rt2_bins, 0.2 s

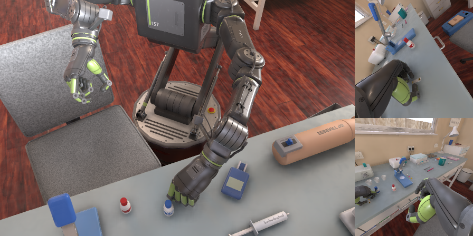R 635 70 185, 19 55 -81, 98 -17 11, 21, tips 17 22 106, 16 73 108, 6 44 74, -10 41 66, -22 40 59. L 708 351 -3, 12 4 -99, -83 55 -8, 8, tips 17 -30 106, 18 -64 108, 7 -43 74, -10 -40 66, -21 -39 60. Camera 1031 474 720, -59 -27 -76, -41 91 -1

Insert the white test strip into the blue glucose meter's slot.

0 128 128 128 128 128 128 198 128 128 128 128 128 128 128 128 128 128 128 128 128 128 128 128 128 128 128 128 128 249 129 124 127 129 132 128 128 128 128 128 128 128 128 128 128
